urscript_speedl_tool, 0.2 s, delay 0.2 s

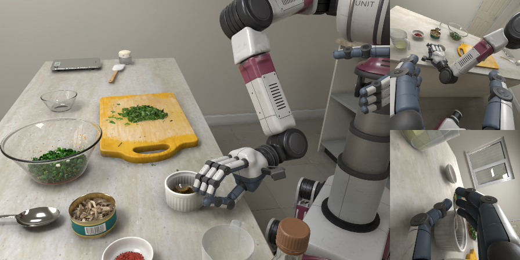R 34 416 550, -79 15 -60, -28 -95 14, 6, tips 0 -15 145, 23 10 147, 0 9 147, -23 10 147. L 319 200 654, -92 39 8, -6 -32 95, 126, tips 0 76 145, 23 -74 147, 0 -74 147, -23 -74 147. Camera 473, 1 45 89, 100 -2 0

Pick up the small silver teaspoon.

speedl(in_tool([0.000, 0.000, 0.000, 0.00, 0.00, 0.00]), a=5) # right
rq_move(255) # right
set_thumb([0.000, 0.010, 0.005]) # right
set_index([0.000, 0.009, 0.001]) # right
set_middle([0.000, 0.000, 0.000]) # right
set_ring([0.000, -0.007, 0.000]) # right
speedl(in_tool([0.000, 0.000, 0.000, 0.00, 0.00, 0.00]), a=5) # left
rq_move(0) # left
set_thumb([0.000, 0.000, 0.000]) # left
set_index([0.000, 0.000, 0.000]) # left
set_middle([0.000, 0.000, 0.000]) # left
set_ring([0.000, 0.000, 0.000]) # left
